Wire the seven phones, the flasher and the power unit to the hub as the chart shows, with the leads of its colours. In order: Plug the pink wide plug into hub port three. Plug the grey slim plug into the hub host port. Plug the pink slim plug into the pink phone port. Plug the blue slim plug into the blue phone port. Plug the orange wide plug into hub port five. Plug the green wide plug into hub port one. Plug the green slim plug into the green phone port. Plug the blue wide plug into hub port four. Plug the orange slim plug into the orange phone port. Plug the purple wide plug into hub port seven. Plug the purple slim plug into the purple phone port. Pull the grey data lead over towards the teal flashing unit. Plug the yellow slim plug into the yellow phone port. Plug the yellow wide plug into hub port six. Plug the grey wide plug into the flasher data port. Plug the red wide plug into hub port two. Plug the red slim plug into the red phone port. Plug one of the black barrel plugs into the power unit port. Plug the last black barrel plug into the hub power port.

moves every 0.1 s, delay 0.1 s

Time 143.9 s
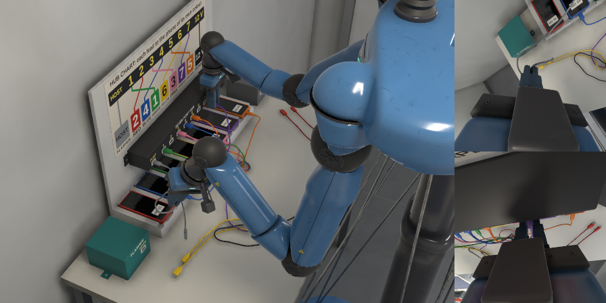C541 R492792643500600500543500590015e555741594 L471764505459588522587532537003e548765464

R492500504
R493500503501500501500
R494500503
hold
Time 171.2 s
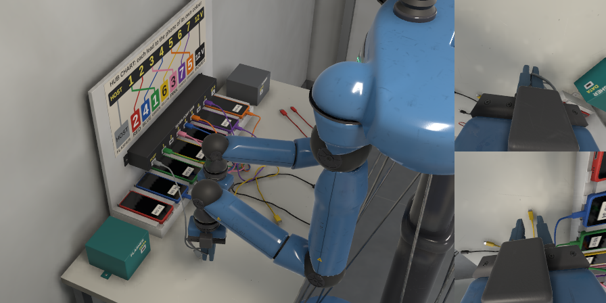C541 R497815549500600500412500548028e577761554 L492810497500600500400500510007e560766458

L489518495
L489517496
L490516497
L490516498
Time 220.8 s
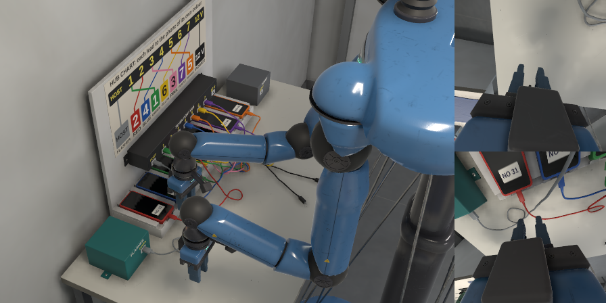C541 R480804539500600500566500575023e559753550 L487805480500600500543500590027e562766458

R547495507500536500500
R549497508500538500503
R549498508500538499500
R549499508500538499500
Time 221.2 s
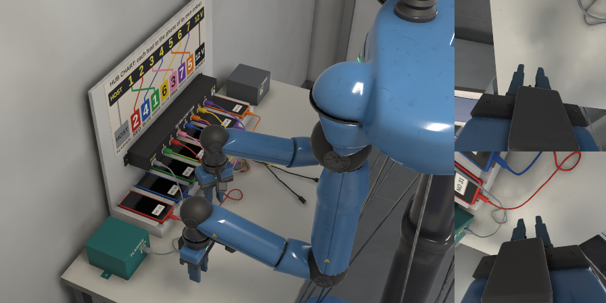C541 R501802543500600500596500529023e579762553 L487805480500600500543500590027e562766458

R548499509500538500500
R548501512500538500500
R548505514500538499500
R547508516500538499500
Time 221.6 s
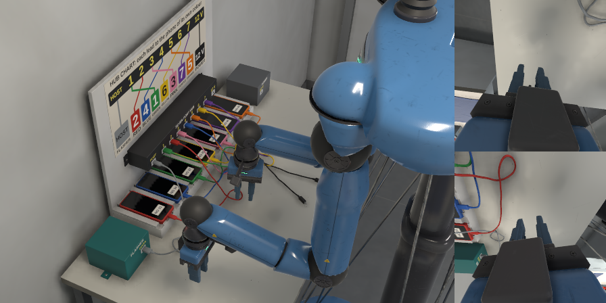C541 R523802548500600500596500471026e600766556 L487805480500600500543500590027e562766458

R546510519500537500500
R546512520500537500500
R546512520500537499500
R546512520500537499500
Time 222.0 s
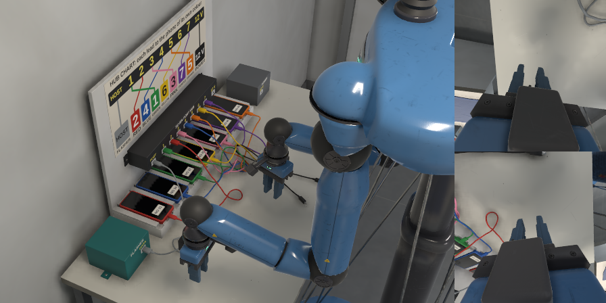C541 R544807557500600500564500423026e622764556 L487805480500600500543500590027e562766458

R546512520500538500500
R545511519501537500500
R543511518501535500500
R536509515500529500500
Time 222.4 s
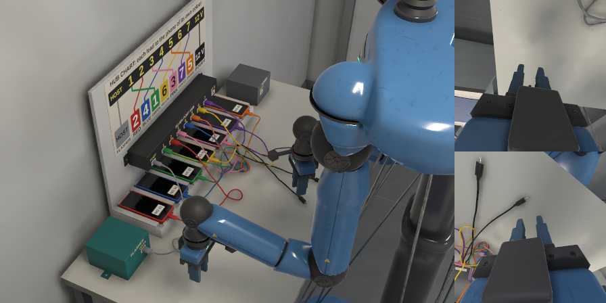C541 R561812564500600500519500402026e638759551 L487805480500600500543500590027e562766458

R524506510500519499500
R513503506501510499500
R505501503501504500500
hold
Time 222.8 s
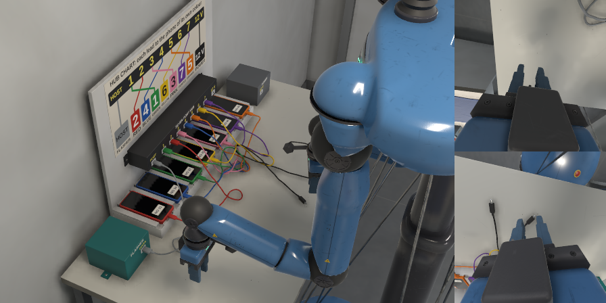C541 R571814568500600500492500400026e646755541 L487805480500600500543500590027e562766458

hold
hold
B500497500
B500487500
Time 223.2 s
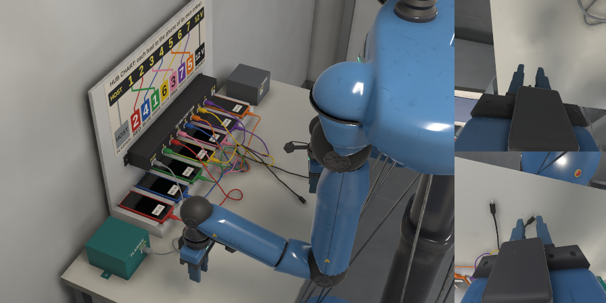C541 R571814569500600500492500400026e646754542 L487805480500600501543500590027e562766458

B499474501
B498464501
B498459501
B498460501
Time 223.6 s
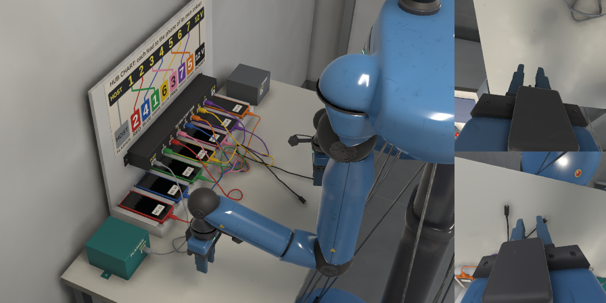C541 R578814581500600500493500400026e653754554 L494805493500600501543499590027e569766471

B498466501
B499477501
B500491500
hold
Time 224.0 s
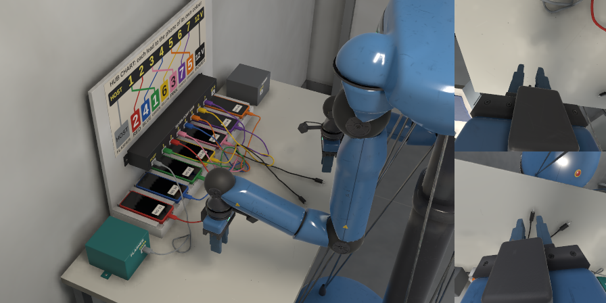C541 R583814592500600499493499400026e658754564 L500804504500600500543500590027e574766481

hold
hold
hold
hold
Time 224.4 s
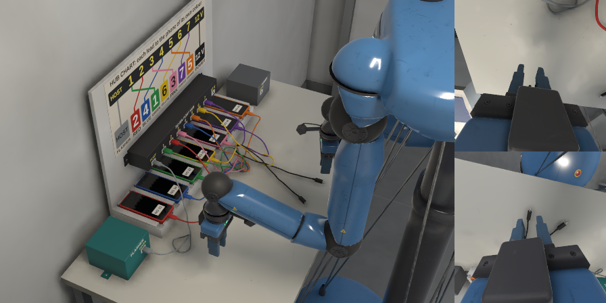C541 R582814590500600500493500400026e658754563 L499805501500600501543499590027e574766480

hold
hold
hold
hold
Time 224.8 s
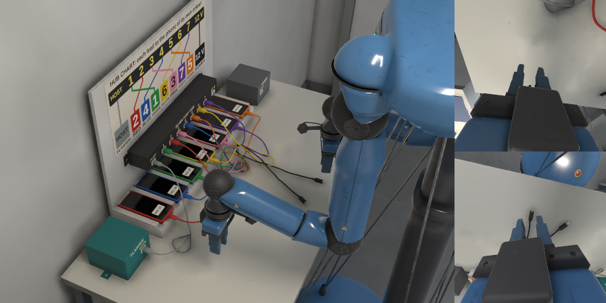C541 R583814591500600500493500400026e658754564 L499805502500600500543500590027e574766480

R498505500500501500505
R495512502500502500500
R492520504500503500500
R490525504500504500500
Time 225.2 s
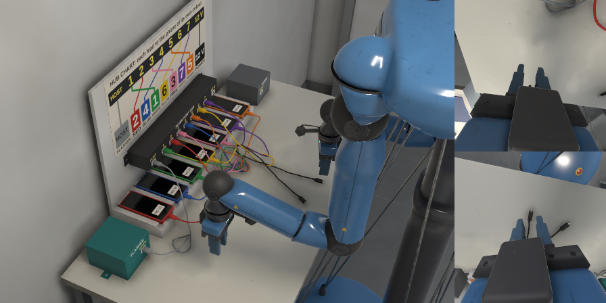C541 R581818591500600500491500400028e657755564 L499805502500600500543500590027e574766480

R491524502500504500500
R495520501
R498514500
R500508500
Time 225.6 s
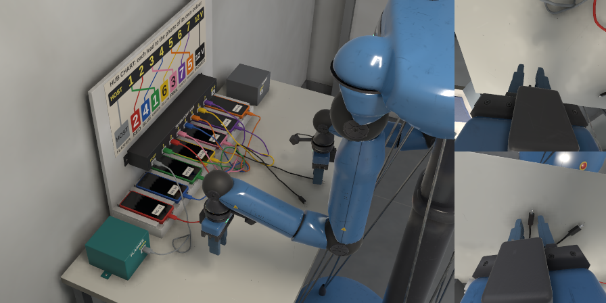C541 R578829592500600500486500401031e652757566 L499805502500600500543500590027e574766480

R500503500
hold
hold
R500500500500501500469
hold
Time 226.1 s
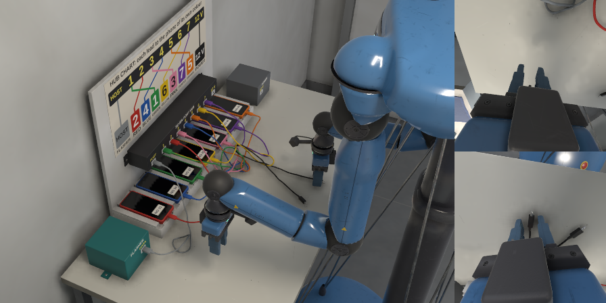C541 R578829592500600500486500401031e652758566 L499805502500600500543500590027e574766480

hold
hold
hold
hold
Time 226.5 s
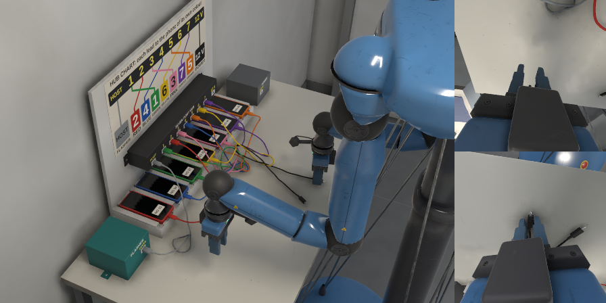C541 R578829592500600500485500401011e652758566 L499805502500600500543500590027e574766480

hold
hold
R500496500
R500491501500499500500
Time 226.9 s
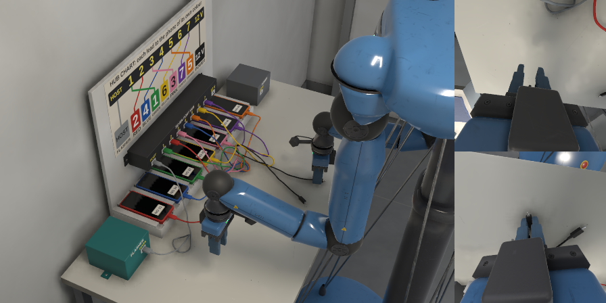C541 R578829592500600500485500401010e652758566 L499805502500600500543500590027e574766480

R500487505500496500500
R499486511500493500500
R498488522500487500500
R497491532500480500500
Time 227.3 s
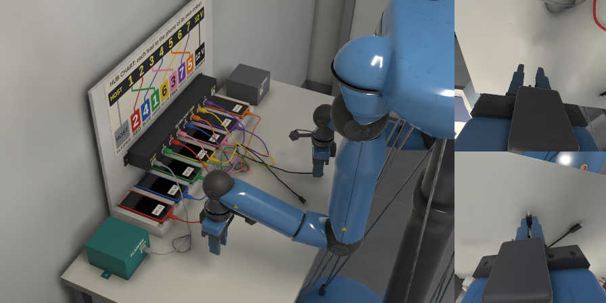C541 R578823598500600500498500400010e649758563 L499805502500600500543500590027e574766480

R496494538501476500500
R496496541501474500500
R496496543500473500500
R496496543500472500500
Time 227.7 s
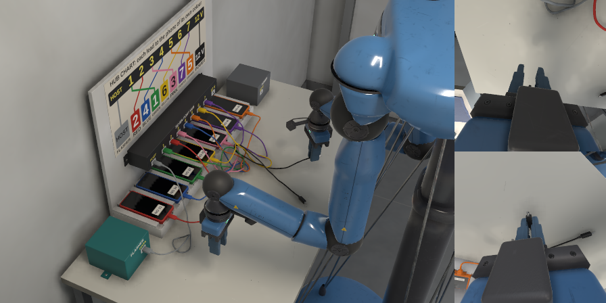C541 R576821615499600499536500407010e635762562 L499805502500600500543500590027e574766480

R495496542501472499500
R495497541501472499500
R494498540501471500500
R493498540500471500500
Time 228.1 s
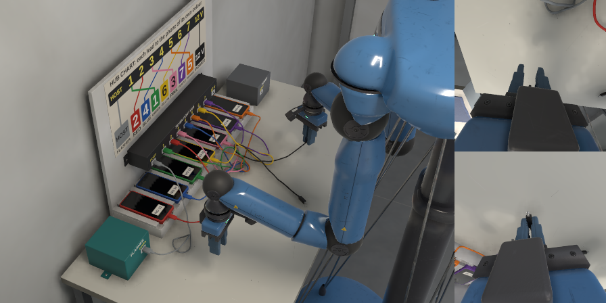C541 R573820634500600500572500431010e622765571 L499805502500600500543500590027e574766480

R492498540500471500500
R492498540500470500500
R492499539501470500500
R492499539501470500500
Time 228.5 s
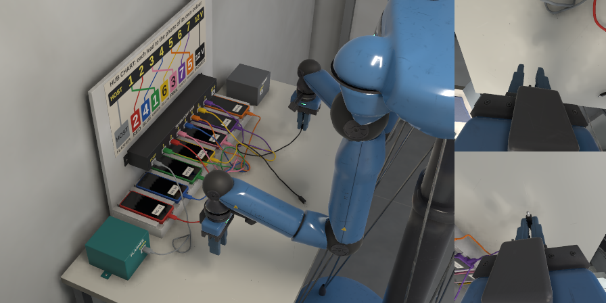C541 R570819650500600499593500464010e615766582 L499805502500600500543500590027e574766480

R492499539500470500500
R490498538500470500500
R488498535501470500500
R486498533501469500500
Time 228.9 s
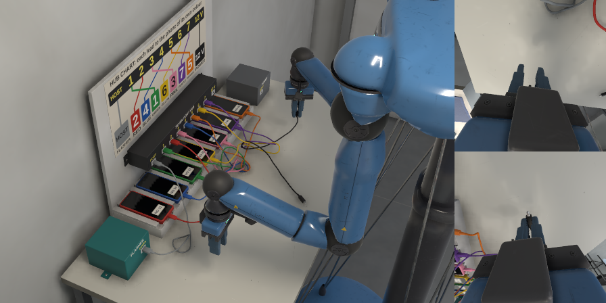C541 R565819669500600500599500516010e605762600 L499805502500600500543500590027e574766480

R485498531500468500500
R484498530500468501500
R483498529500468501500
R483499528500469500500
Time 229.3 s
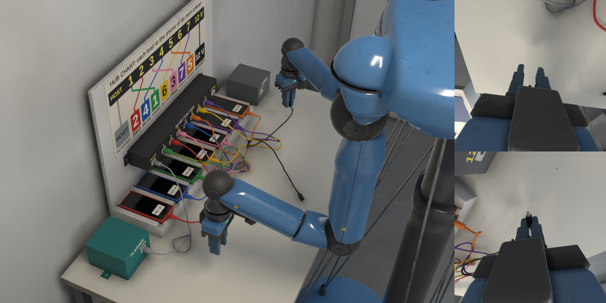C541 R559819681500600499583500556010e599758610 L499805502500600500543500590027e574766480

R483499525501472500500
R482500522501475500500
R481501517500481500500
R482501511500487500500
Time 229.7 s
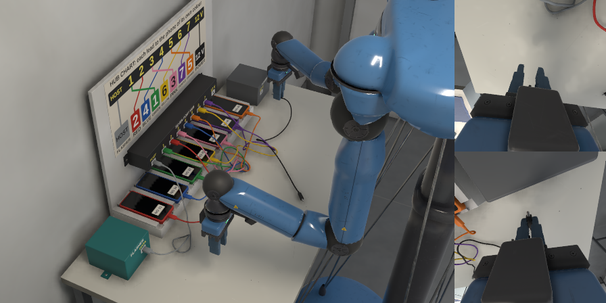C541 R551819692500600500554500584010e591751622 L499805502500600500543500590027e574766480

R487502506501491501500
R492501504501495501500
R497500502500498500500
hold
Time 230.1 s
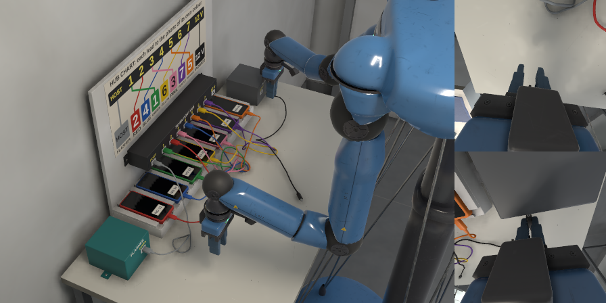C541 R546820695500600500543500590010e587745628 L499805502500600500543500590027e574766480

hold
hold
hold
hold
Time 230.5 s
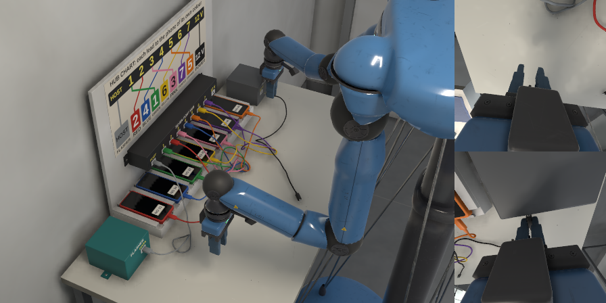C541 R546820695500600500543500590010e587745628 L499805502500600500543500590027e574766480

hold
hold
hold
R496500502
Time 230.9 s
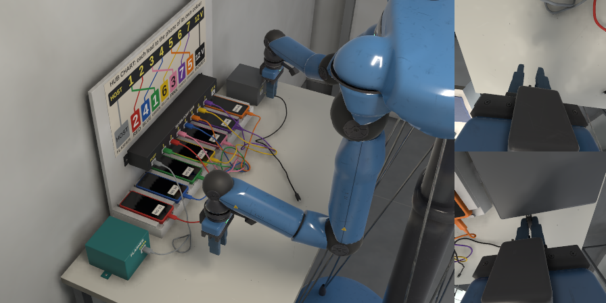C541 R546820695500600500543500590010e587745628 L499805502500600500543500590027e574766480

R493500504
R491500505
R491500504
R492499503
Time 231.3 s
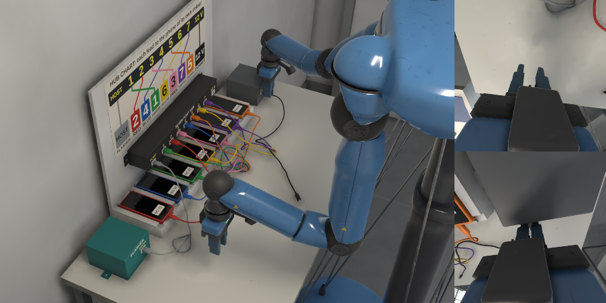C541 R542820696501600500544500590010e584741631 L499805502500600500543500590027e574766480

R492500504501500501500
hold
R494500503
hold
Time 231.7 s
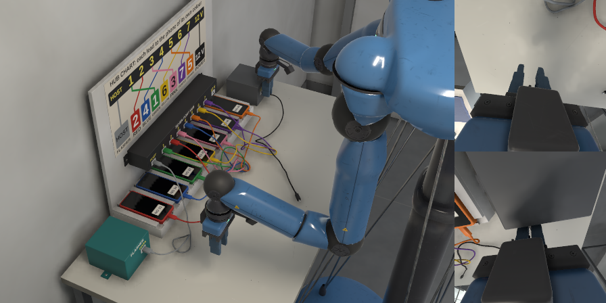C541 R542820697501600500544500590010e583740632 L500805502500600501543500590027e574766480

hold
R491501504501500503500
R488501506502500504500
R487501506502499505500
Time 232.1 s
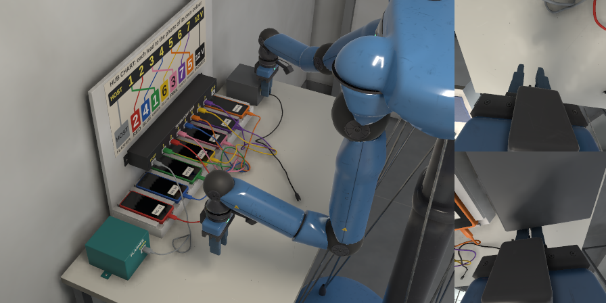C541 R541820697500600500544500590010e582739633 L500805502500600501543500590027e574766480

R485501507503500505500
hold
R487501507502500503500
R494500504501500501500
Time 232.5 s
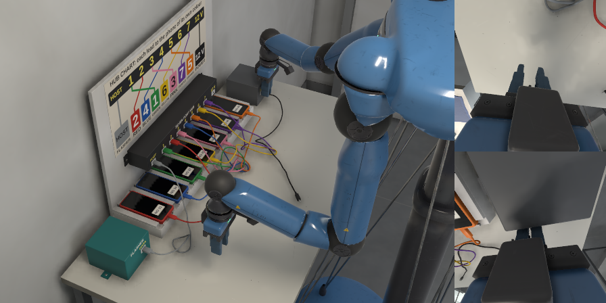C541 R541820697499600500544500590010e582739633 L500804502499600501543500590027e574766480

R500500501500500499500
R500500499
R499500499
hold
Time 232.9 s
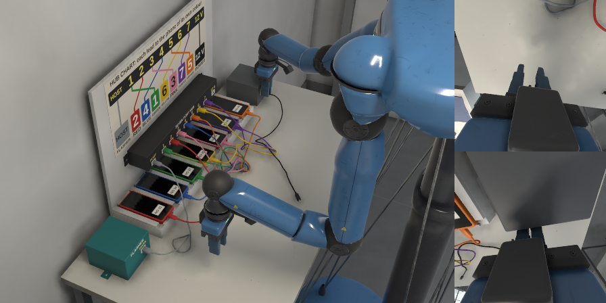C541 R541820697500600500543500590010e583741632 L499805502500600500542500591027e574766480

hold
R498500499499500500517
hold
hold
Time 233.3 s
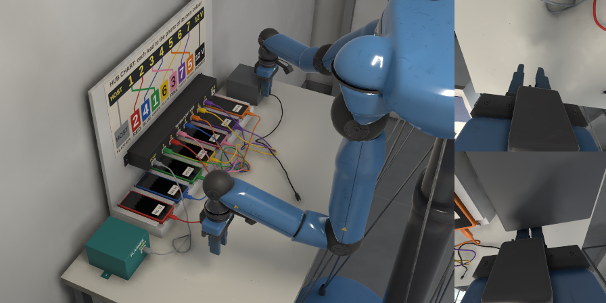C541 R541820697500600500544500590010e582740632 L499805502500600500543500590027e574766480

hold
hold
hold
R501499500
R501496500
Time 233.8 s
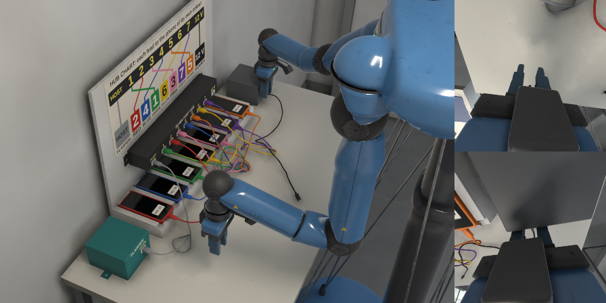C541 R541820697500600500544500590027e582740632 L499805502500600500543500590027e574766480

R502492499
R504487495
R505482491
R504483490
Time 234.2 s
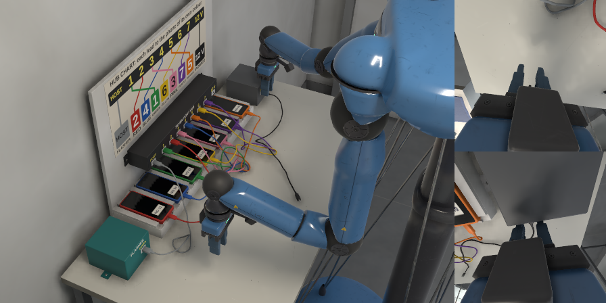C541 R542815696500600500544500590027e585744628 L499805502500600500543500590027e574766480

R503488492
R501494495
R500498499
hold
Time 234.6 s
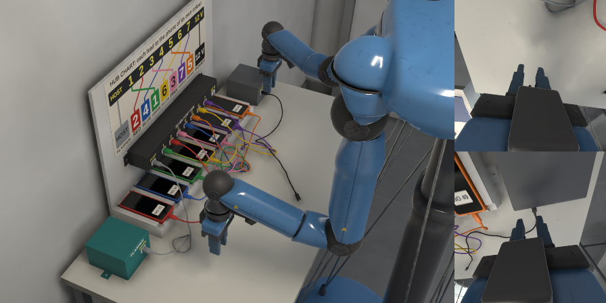C541 R543810693500600500544500590027e586746626 L499805502500600500543500590027e574766480

hold
hold
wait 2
R501500499
hold
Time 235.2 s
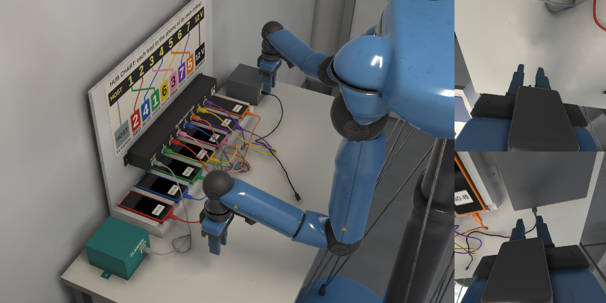C541 R543811693500600500544500590027e586746626 L499805502500600500543500590027e574766480

hold
hold
R502499493500496500500
R503498483500491500500
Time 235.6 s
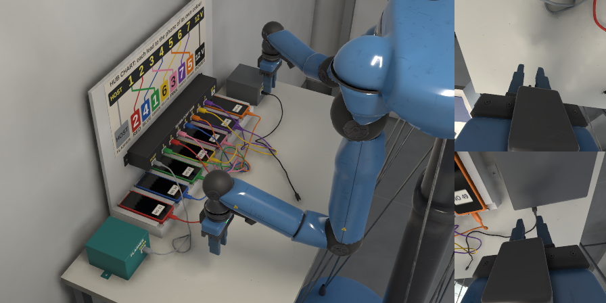C541 R543811692500600500543500590027e586747626 L499805502500600500543500590027e574766480

R505498470501484500500
R508498458500479500500
R509497451500476500500
R509497449500474500500
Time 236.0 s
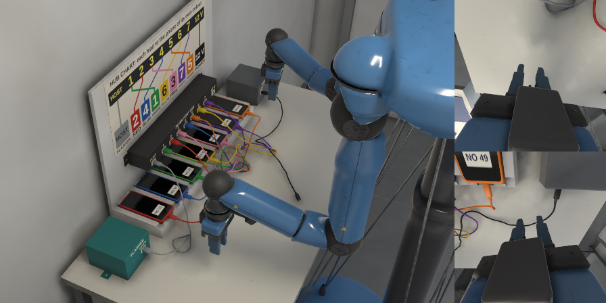C541 R547809674500600500513500599027e594757610 L499805502500600500543500590027e574766480

R510498447499473500500
R510498447499472500500
R509497448500473500500
R509497447500473500500
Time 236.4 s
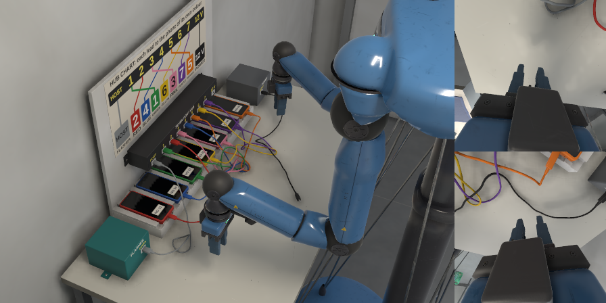C541 R551808651500600501471499596027e604764592 L499805502500600500543500590027e574766480

R510498447499473500500
R510499447499473500500
R508501448500472500500
R506503448500472500500
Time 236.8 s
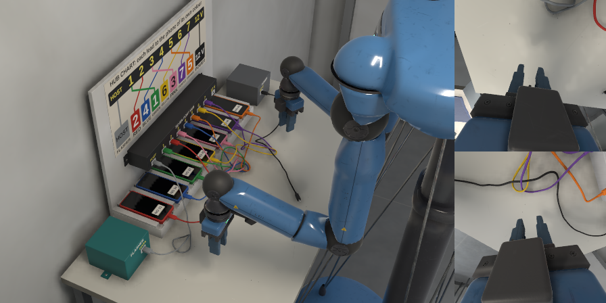C541 R555808628500600501434499575027e617766578 L499805502500600500543500590027e574766480

R505505448499472500500
R505507448499471499500
R505508447499471500500
R504508447499471500500
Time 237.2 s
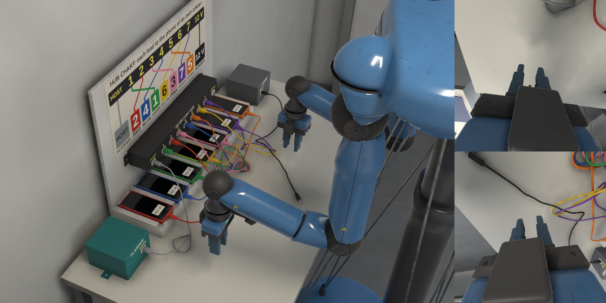C541 R558810604500600501408500540027e630765573 L499805502500600500543500590027e574766480

R504508447499470500500
R504508448499471500500
R504507450499473500500
R503507454499475500500
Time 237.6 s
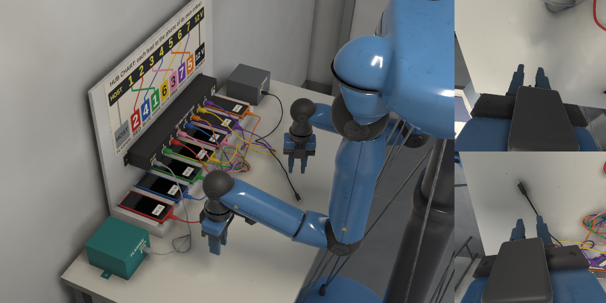C541 R560814581501600501400501496027e639763578 L499805502500600500543500590027e574766480

R502506466499481501500
R501503478499488501500
R500501489499494500500
hold
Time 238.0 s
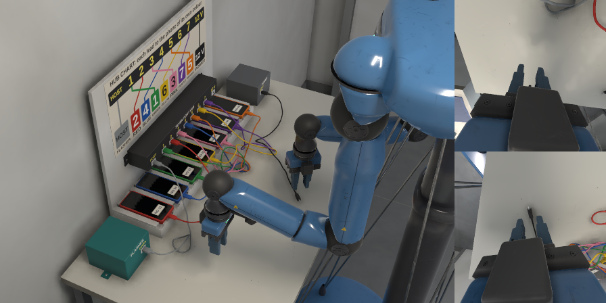C541 R561815571500600500403500475027e640763582 L499805502500600500543500590027e574766480

hold
hold
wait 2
R500501500
hold
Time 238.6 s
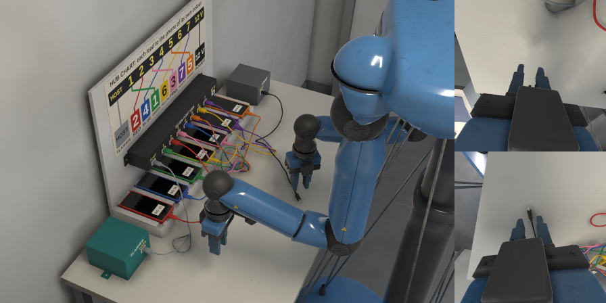C541 R561815570500600500403500476027e640763582 L499805502500600500543500590027e574766480

R500500500
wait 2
R499505502
R499511504
R499518506
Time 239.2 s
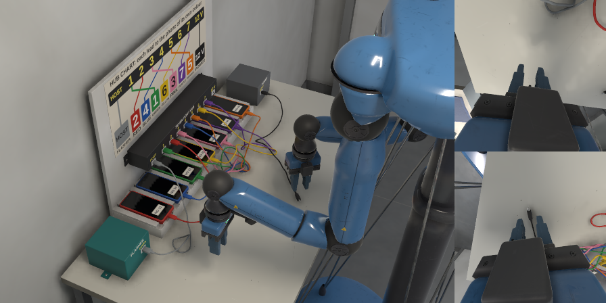C541 R560817571500600500403500476027e640763581 L499805502500600500543500590027e574766480

R499523507
R499522505
R500518503
R500512502
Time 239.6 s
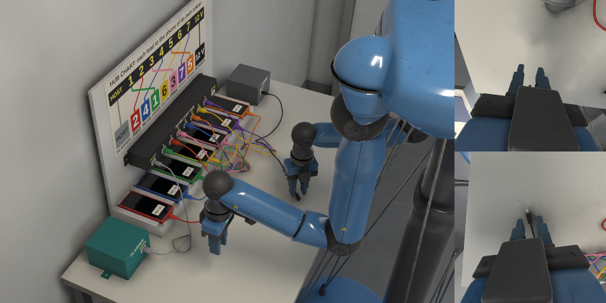C541 R560825573500600500403500476027e639763581 L499805502500600500543500590027e574766480

R500507500
R500503500
hold
hold
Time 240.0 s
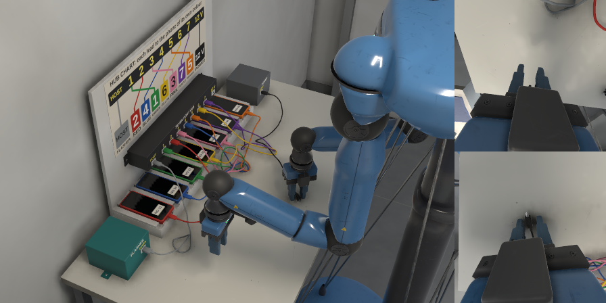C541 R560829574500600500403500476027e639763580 L499805502500600500543500590027e574766480

R500500500500500500473
hold
hold
hold
hold
